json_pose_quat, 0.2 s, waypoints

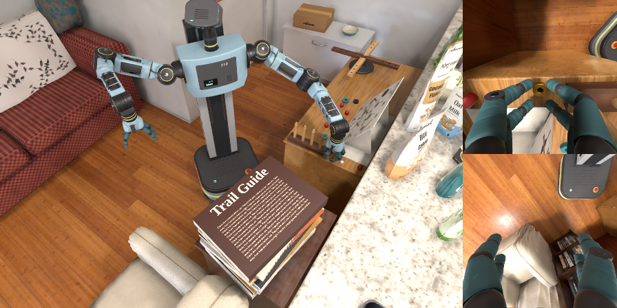R 322 -426 991, 0 0 -100, 0 100 0, 112, tips 19 -66 131, 19 66 131, -19 66 131, -19 -66 131. L 519 462 718, -4 6 -100, -82 -57 0, 18, tips 19 17 131, 19 -17 131, -19 -17 131, -19 17 131. Base. Camera 1341 -227 1972, -62 13 -77, 29 95 -8
{"right": {"position": [0.322, -0.426, 0.991], "rotation": [0.001, 0.000, -1.000, 0.000], "gripper": 0.112, "thumb": [0.019, -0.066, 0.131], "index": [0.019, 0.066, 0.131], "middle": [-0.019, 0.066, 0.131], "ring": [-0.019, -0.066, 0.131]}, "left": {"position": [0.519, 0.462, 0.718], "rotation": [0.017, -0.885, 0.465, 0.030], "gripper": 0.018, "thumb": [0.019, 0.017, 0.131], "index": [0.019, -0.017, 0.131], "middle": [-0.019, -0.017, 0.131], "ring": [-0.019, 0.017, 0.131]}, "base": [0.000, 0.000, 0.000]}

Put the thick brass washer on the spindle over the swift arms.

{"right": {"rotation": [0.000, 0.000, -1.000, 0.000]}, "left": {"position": [0.508, 0.474, 0.720], "rotation": [0.065, -0.884, 0.444, 0.133], "gripper": 0.035, "thumb": [0.019, 0.026, 0.131], "index": [0.019, -0.026, 0.131], "middle": [-0.019, -0.026, 0.131], "ring": [-0.019, 0.026, 0.131]}}
